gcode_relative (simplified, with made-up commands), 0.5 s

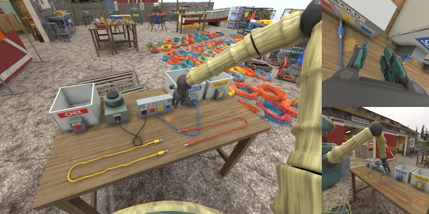R 797 -262 938, 40 -3 -92, 35 -92 19, 40. Base. Head -11 40. Camera 133 -16 1490, 75 -15 -64, -19 -98 0

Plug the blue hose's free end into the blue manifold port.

G91 G1 X-16.0 Y91.0 Z-16.0 A1.3 B21.5 C7.2 S40.2
